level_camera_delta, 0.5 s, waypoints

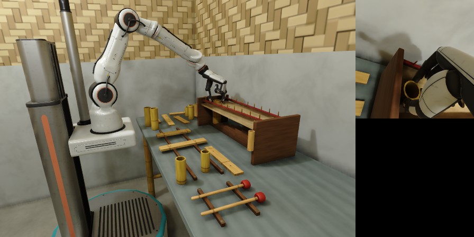R 232 262 1240, 2 100 1, 100 -2 -2, 26, tips 22 34 176, 22 99 178, 9 64 89, -14 61 80, -31 60 72. Base. Camera 434, -1 29 96, 100 4 0

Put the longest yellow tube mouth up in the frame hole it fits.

R500500500500500500504t500497500i500504500m500499500r500499500l501500500 B500500500
